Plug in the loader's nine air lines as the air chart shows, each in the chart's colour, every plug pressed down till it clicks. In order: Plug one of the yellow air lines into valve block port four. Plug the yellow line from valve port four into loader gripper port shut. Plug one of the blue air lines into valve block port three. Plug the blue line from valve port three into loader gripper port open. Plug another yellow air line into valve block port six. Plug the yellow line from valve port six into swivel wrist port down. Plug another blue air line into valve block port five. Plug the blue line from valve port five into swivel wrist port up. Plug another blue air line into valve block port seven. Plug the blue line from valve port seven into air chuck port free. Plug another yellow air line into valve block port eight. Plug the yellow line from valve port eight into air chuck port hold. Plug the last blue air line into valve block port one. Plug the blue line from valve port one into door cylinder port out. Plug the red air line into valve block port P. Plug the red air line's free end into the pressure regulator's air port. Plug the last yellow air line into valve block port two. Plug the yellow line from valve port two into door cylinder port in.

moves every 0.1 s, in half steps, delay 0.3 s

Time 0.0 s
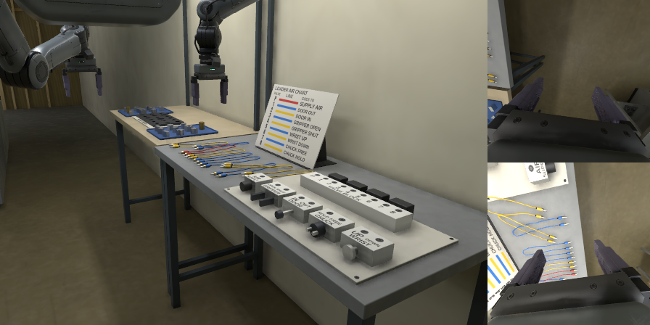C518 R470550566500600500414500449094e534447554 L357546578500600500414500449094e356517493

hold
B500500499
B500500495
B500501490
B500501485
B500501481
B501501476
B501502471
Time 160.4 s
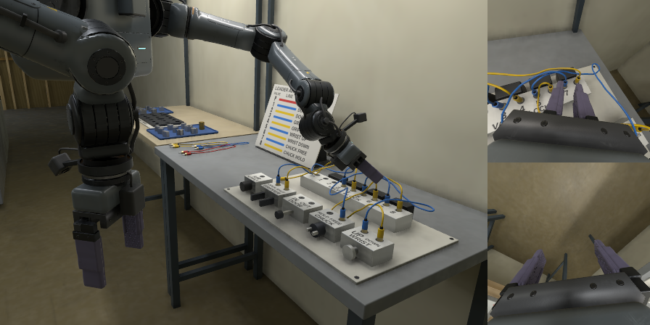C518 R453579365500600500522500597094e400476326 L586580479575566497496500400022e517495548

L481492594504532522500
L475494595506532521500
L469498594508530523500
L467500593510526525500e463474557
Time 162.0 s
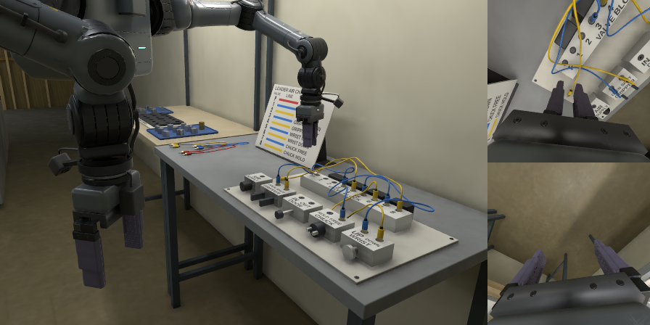C518 R453579365500600500522500597094e401476326 L550580540497600502439500421022e503475581

L460566515520502525500
L461572512520502523500
L467566509515500520500
L475552508512500514500
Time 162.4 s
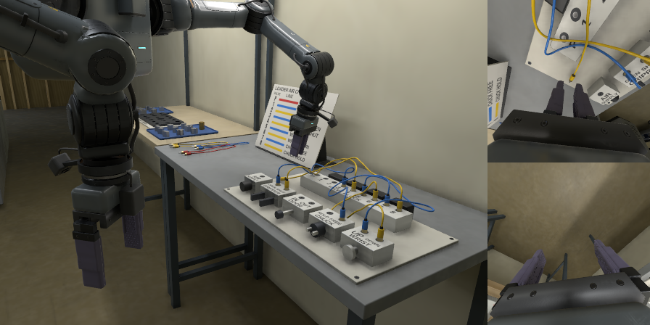C518 R453579365500600500522500597094e401476326 L541591544478596518437500422022e511480569

L487528504507500507500
hold
hold
hold
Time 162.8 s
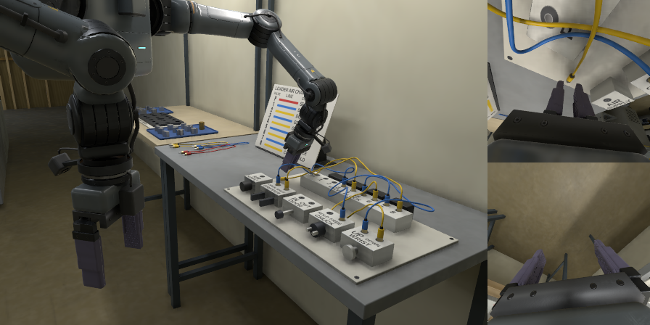C518 R453579365500600500522500597094e401476326 L535603546467591526437500422022e514489559

hold
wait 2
L498504500495504495500
L498510500490508487500
L496512503485510484500
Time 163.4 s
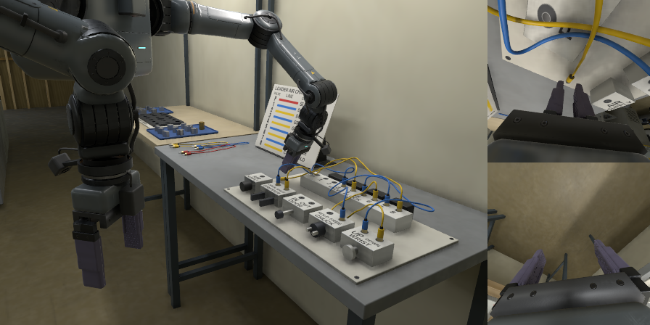C518 R453579365500600500522500597094e401476326 L535602546468591527437500422022e514489559

L496512501485510484500e470502562
L498512500485508484500e467506560
L498512500485508484500e465508558
L498512500485508484500e468512552
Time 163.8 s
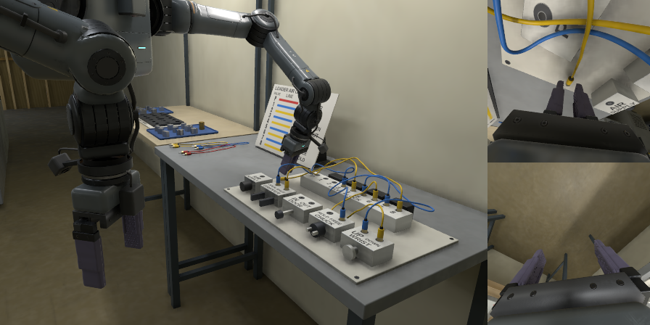C518 R453579365500600500522500597094e401476326 L535604546477595521433500426022e510488569

L496518501486508488500e474512539
L498524500e485514519
L502526500497502496500e498514500
L502518500
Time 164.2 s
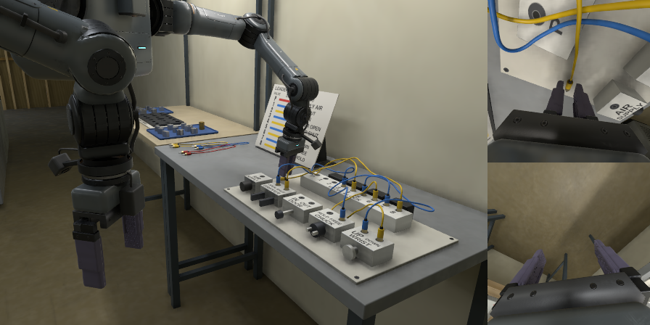C518 R453579365500600500523500597094e401476326 L534607546490599511428500430022e503490580

L500506500
hold
L500500500500500500478
hold
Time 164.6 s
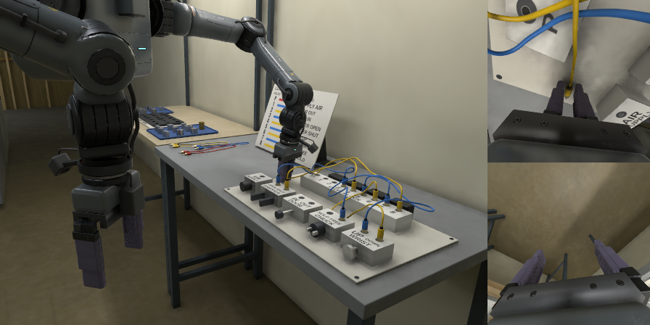C518 R453579365500600500523500597094e400476326 L534612546492599509427501432022e503492580

hold
hold
hold
hold
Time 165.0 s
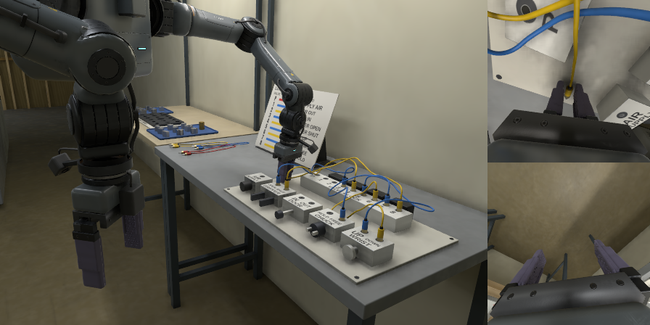C518 R453579365500600500522500597094e401476326 L534612546492599509427501431012e503492580

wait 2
L501470494495500497500
L502438488493500495500
L504416487491498493500
L505408483490498491500
